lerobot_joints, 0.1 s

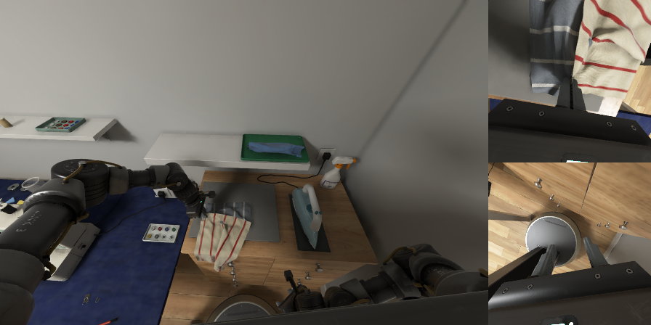R joints 26 40 -113 118 12 -67 -114, 188 -171 819, 22 15 -96, 50 -87 -2, 54. L joints 74 22 -113 80 -49 -1 -131, 517 146 909, -3 -22 -98, -99 15 0, 2. Torso joints 936. Base. Head -5 45. Camera 132 -7 1634, 70 -6 -71, -9 -100 0
{"right_j1.pos": 25.6, "right_j2.pos": 40.4, "right_j3.pos": -112.8, "right_j4.pos": 117.9, "right_j5.pos": 12.2, "right_j6.pos": -67.1, "right_j7.pos": -113.5, "right_grip.pos": 49, "left_j1.pos": 74.2, "left_j2.pos": 21.7, "left_j3.pos": -113.2, "left_j4.pos": 80.1, "left_j5.pos": -49.2, "left_j6.pos": -1.3, "left_j7.pos": -130.6, "left_grip.pos": 2, "t1.pos": 935.9, "forward.pos": 0.0, "left.pos": 0.0, "turn_left.pos": 0.0, "pan.pos": -5.0, "tilt.pos": 45.1}

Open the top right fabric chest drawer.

{"right_j1.pos": 21.4, "right_j2.pos": 40.5, "right_j3.pos": -107.2, "right_j4.pos": 113.0, "right_j5.pos": 4.9, "right_j6.pos": -64.6, "right_j7.pos": -102.6, "right_grip.pos": 49, "left_j1.pos": 74.2, "left_j2.pos": 21.7, "left_j3.pos": -113.2, "left_j4.pos": 80.2, "left_j5.pos": -49.2, "left_j6.pos": -1.4, "left_j7.pos": -130.5, "left_grip.pos": 3, "t1.pos": 935.9, "forward.pos": 0.1, "left.pos": 0.0, "turn_left.pos": 0.0, "pan.pos": -5.0, "tilt.pos": 45.1}
